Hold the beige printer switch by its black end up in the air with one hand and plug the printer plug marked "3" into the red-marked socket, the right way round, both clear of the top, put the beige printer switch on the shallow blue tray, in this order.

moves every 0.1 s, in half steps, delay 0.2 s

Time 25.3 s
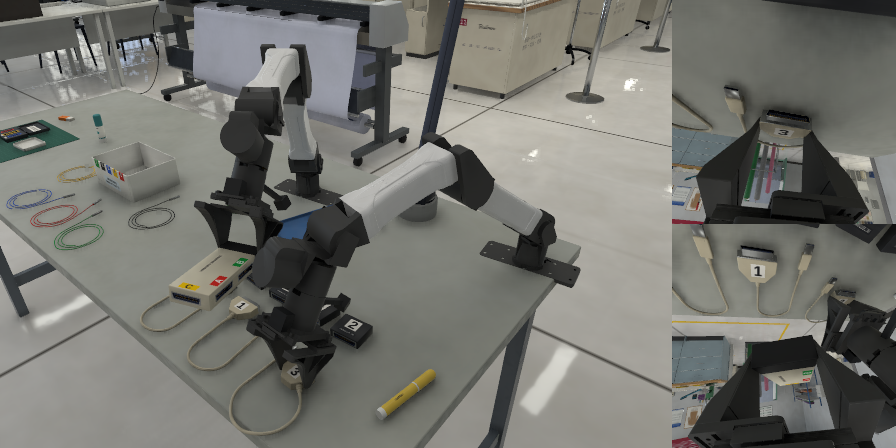C531 R451631432477580445595506468070 L478665394467588467575504434055

L498502501500500500490
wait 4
R507490489494502502500 L503490495501494502500
R516492494495506504500 L508476488500486506500
R535498504495512507500 L516448479498472510500
R550500513495518507500 L523422468494458515500
R562500518494524508500 L532406460493448519500
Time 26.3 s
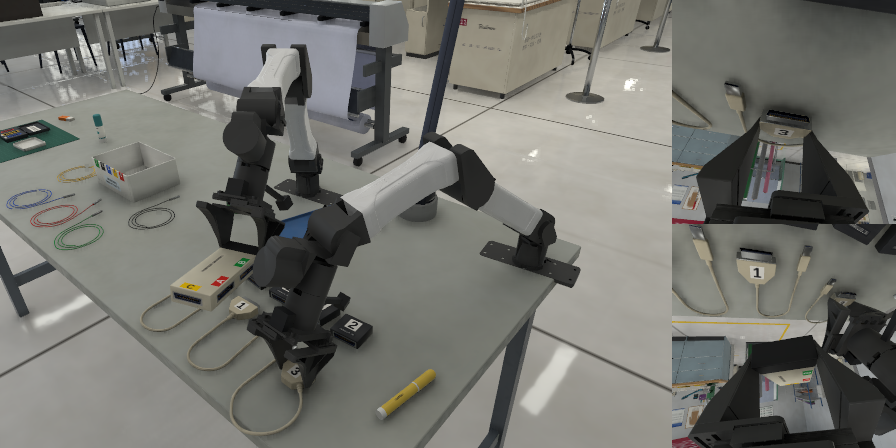C531 R453631432476580445594506467070 L479663394467588466577504437055

R565498518493526511500 L539404457494444521500
R568502519493526511500 L543406458494442521500
R568502519492524509500 L545410460494442524500
R567500514489522509500 L545412467492442525500
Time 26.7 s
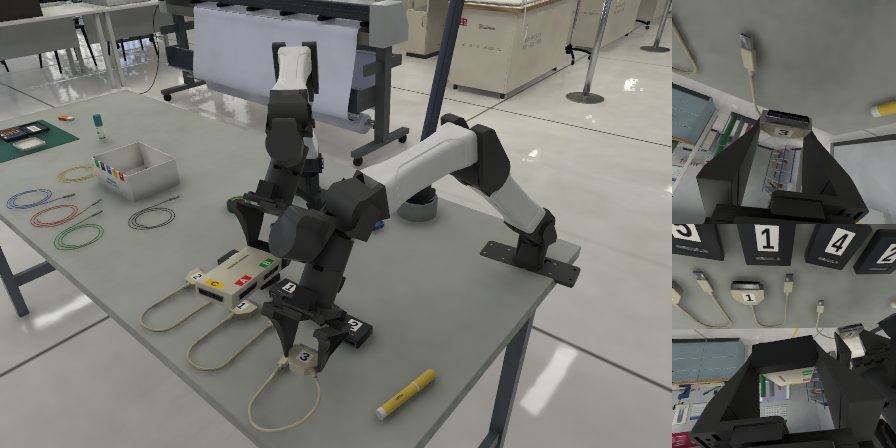C531 R464634437466579450589511456070 L484648387469583454591512462055

R566496510485522510500 L544412478493442526500
R567494502479524510500 L546416490493442526500
R567494493475524511500 L548420501492444525500
R571492482471522512500 L553426516492444525500
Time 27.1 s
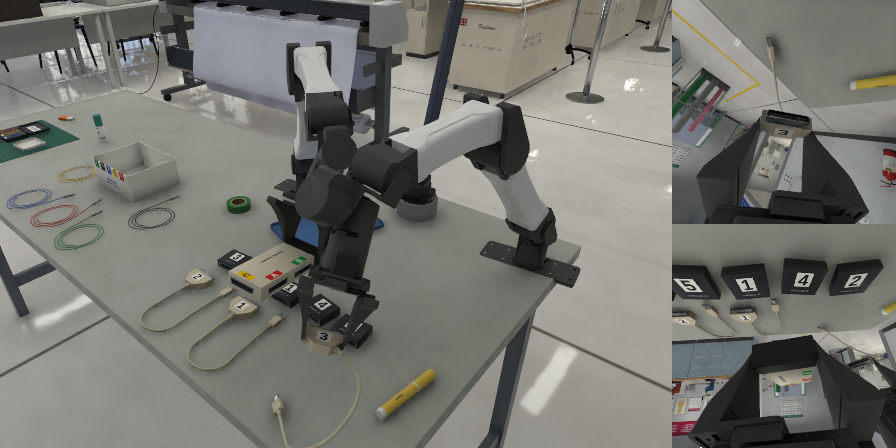C531 R477635441456576452582513445070 L492632381476577440596527496055

R572488468463522512500 L554430530492442525500
R572484455456522516500 L551436546491444526500
R570478449453520519500 L549442555488448526500
R561478451453518519500 L544454552488456523500
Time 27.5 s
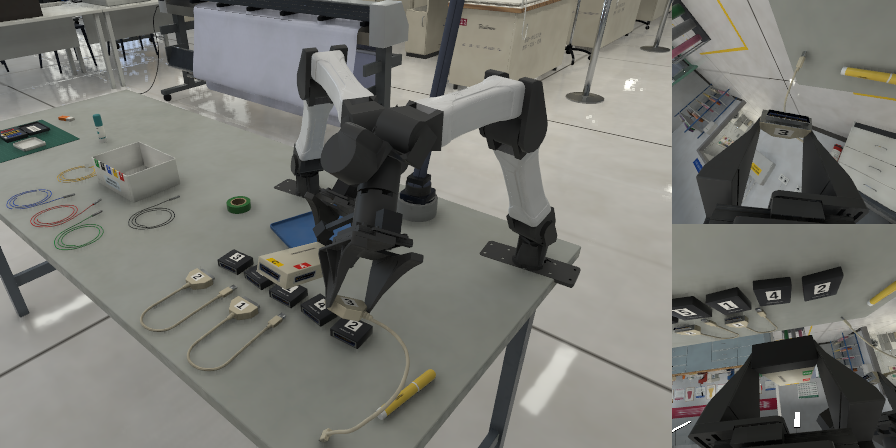C531 R493635438444564447573506432070 L502617385489570429584545531055

R549478456457516518500 L537464544489466517500
R531480469466512515500 L526476531492478512500
R517482480476508512500 L517486517494486508500
R507484489484506509500 L509492508
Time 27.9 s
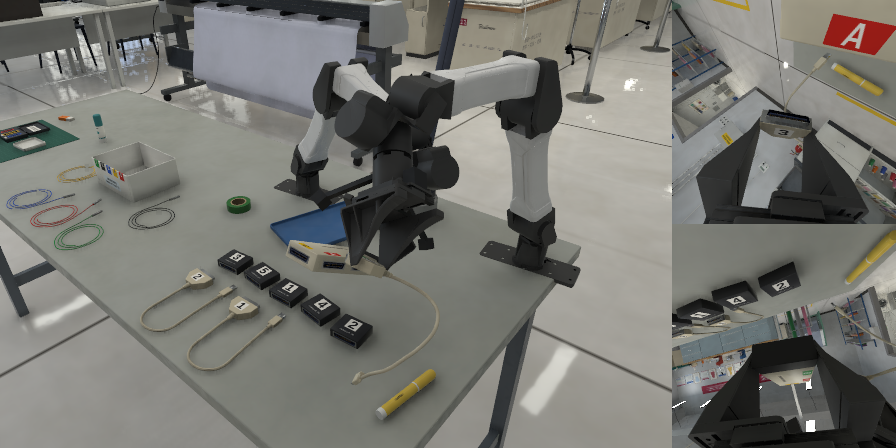C531 R505633431434544439566495425070 L509609394499564423567558547055

hold
hold
hold
hold
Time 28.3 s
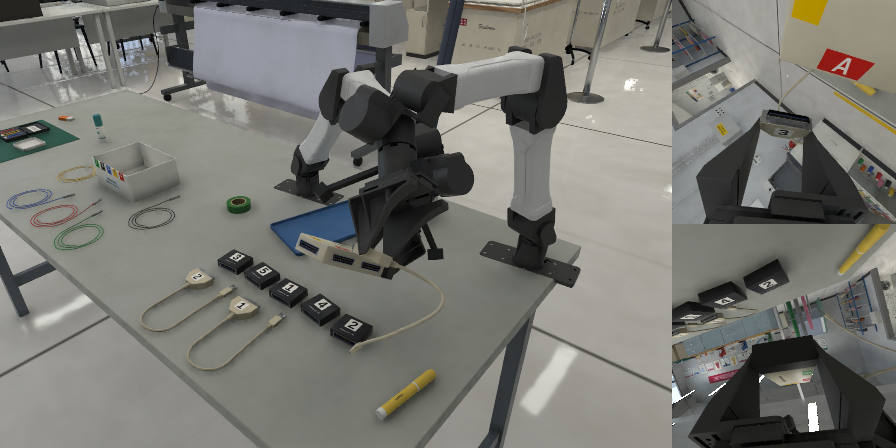C531 R507633430432538438565493425070 L510608395500563422564560549055

hold
hold
hold
hold
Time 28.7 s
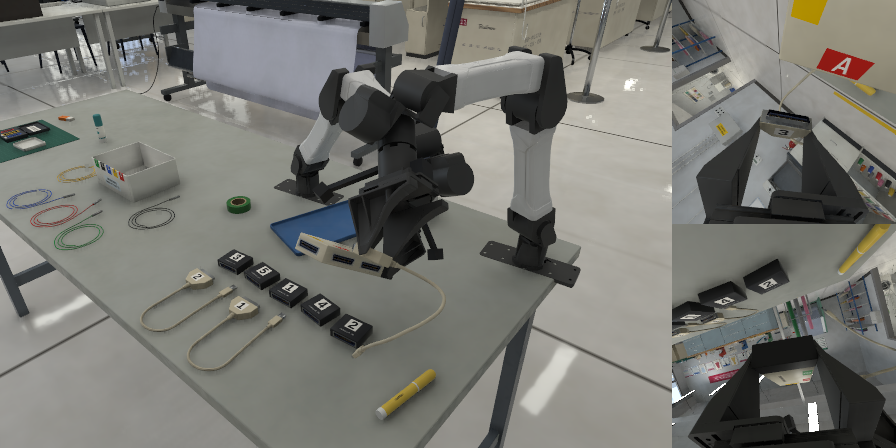C531 R507633430432538438565493425070 L510608395500563422564560549055

hold
hold
hold
hold
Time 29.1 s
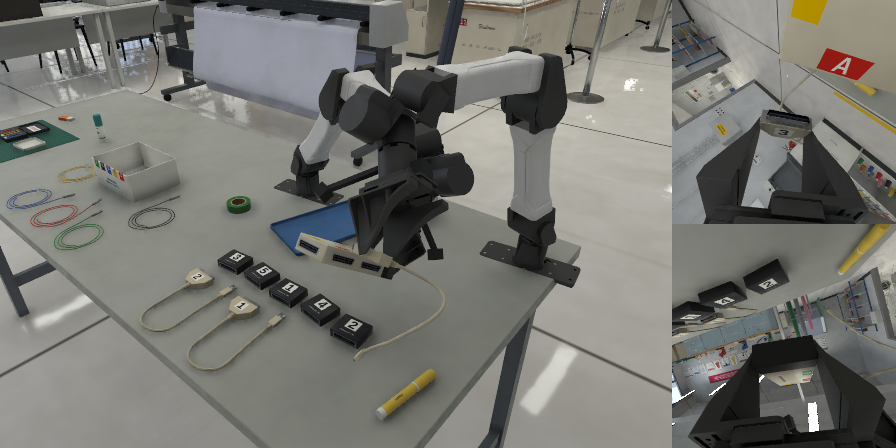C531 R507633430432538438565493425070 L510608395500563422564560549055

hold
L501500504500498500500
L496506508502498499500
L492512512500498497500
